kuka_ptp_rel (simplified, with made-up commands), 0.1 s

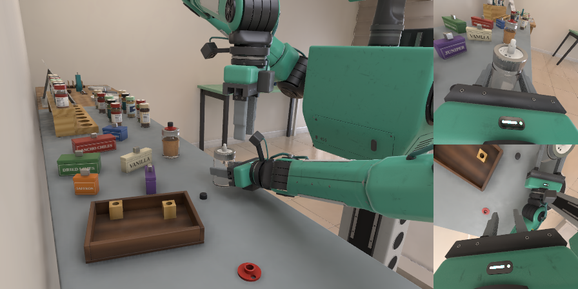R joints 126 16 -111 101 -57 76 136, 508 4 209, 0 0 -100, -88 -48 0, 34. L joints 85 18 -115 119 -35 -24 -67, 416 -180 46, 14 -97 -22, -99 -15 0, 58. Torso joints 595. Base. Camera 857 414 355, -55 -78 -31, -82 56 3

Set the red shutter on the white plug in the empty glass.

R: PTP_REL {A1 -1.50, A2 -2.04, A3 -0.72, A4 -1.77, A5 -0.74, A6 -1.15, A7 0.07}
L: PTP_REL {A1 -0.05, A2 0.00, A3 0.00, A4 -0.03, A5 -0.04, A6 0.02, A7 0.00}
L: GRIP(51.8)
